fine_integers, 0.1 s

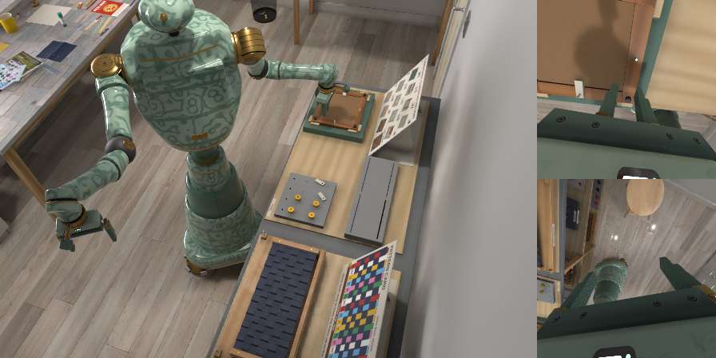R 576 -360 402, 0 1 -100, 0 -100 -1, 110. L -29 559 115, 0 1 -100, 79 -61 0, 29. Base. Camera 1354 40 1510, -61 10 -79, 24 97 -6
57557,-36027,40182,-31343,-26,75,11000,-2861,55917,11508,-28152,-13824,-63,2897,0,0,0

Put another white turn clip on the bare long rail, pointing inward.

57563,-36013,40232,-31341,-27,77,11000,3034,53772,11478,-28584,-13119,-73,2897,-7,4,1
